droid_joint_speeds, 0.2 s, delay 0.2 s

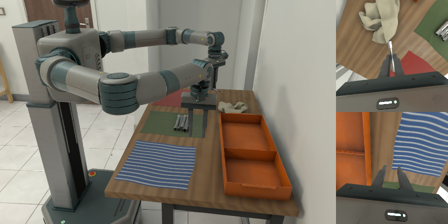R joints 95 41 -95 99 94 -88 -30, 625 -230 86, 0 0 -100, -100 4 0, 40. L joints 90 36 -85 85 -91 95 3, 688 239 102, 1 0 -100, -71 -70 -1, 12. Torso joints 633. Base. Camera 639 -1117 625, -13 88 -45, 99 14 -1

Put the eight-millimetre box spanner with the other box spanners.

[0.00, 0.00, 0.00, 0.00, 0.00, 0.00, 0.00, 0.69, -0.02, -0.17, -0.02, 0.35, -0.01, 0.00, 0.00, 1.00, 0.000, 0.000, 0.000, 0.00]
